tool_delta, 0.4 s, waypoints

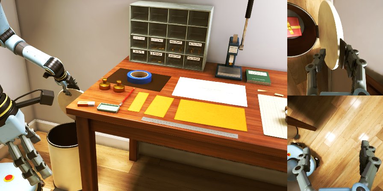R -219 402 479, 33 92 21, 40 7 -92, 104. L -372 639 1337, 16 80 57, 24 -59 77, 46. Camera 1229, 1 44 90, 100 -3 0

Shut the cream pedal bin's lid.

R500500500 L499404482491491500518
